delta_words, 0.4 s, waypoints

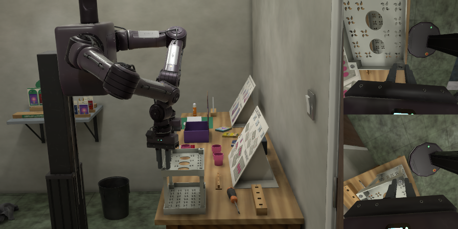R -58 592 1652, 0 100 0, -92 0 38, 21. L -41 593 1886, -1 100 -1, -99 -1 15, 21. Base. Camera 787, -1 23 97, 100 5 0

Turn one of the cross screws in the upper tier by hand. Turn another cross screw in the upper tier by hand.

R right 1 ccw 55 L right 1 tipaway 1 ccw 55 B500500500
